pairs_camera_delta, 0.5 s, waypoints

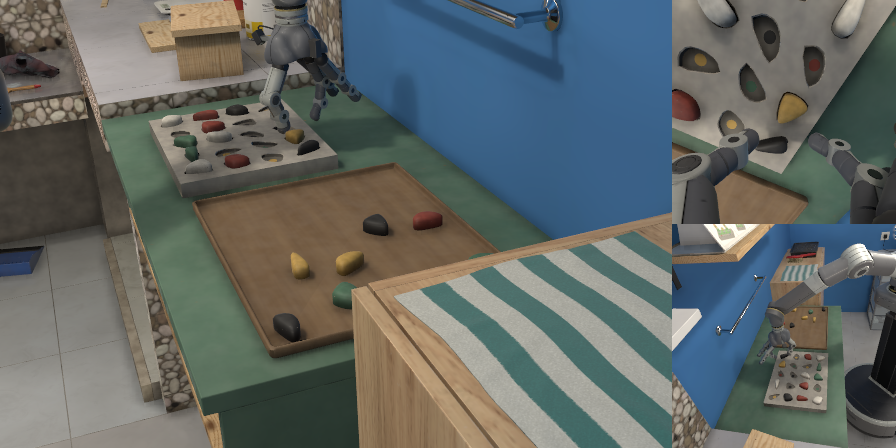R -68 -205 1625, 6 89 45, 70 -36 62, 57, tips 0 -41 176, 30 121 160, 0 39 178, -30 122 159. Base. Camera 628, -5 -89 -45

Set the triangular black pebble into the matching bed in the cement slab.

position x=+64 y=+68 z=-160 rotation rx=-0.8 ry=-10.5 rz=-5.0 grip=-1 thumb thumb_x=+0 thumb_y=+0 thumb_z=+0 index index_x=+0 index_y=+3 index_z=-2 middle middle_x=+0 middle_y=+0 middle_z=+0 ring ring_x=+0 ring_y=+3 ring_z=-3 | base forward=+0 left=+0 turn_left=+0.0
